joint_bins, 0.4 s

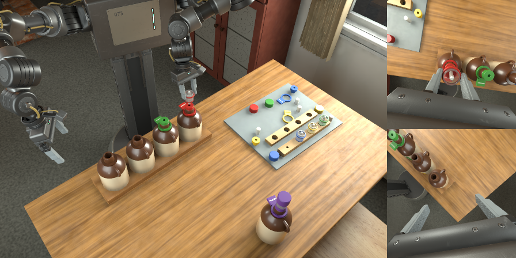R joints 127 39 -132 73 -70 42 -132, 602 -394 389, 6 25 -97, 97 -26 0, 110. L joints 118 12 -111 126 -69 4 36, 442 110 286, 20 5 -98, 24 -97 0, 42. Torso joints 761. Base. Camera 1370 -266 1234, -60 26 -76, 39 92 0

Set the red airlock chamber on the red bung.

128 128 128 128 128 128 128 255 127 127 127 128 128 125 129 81 128 128 128 128
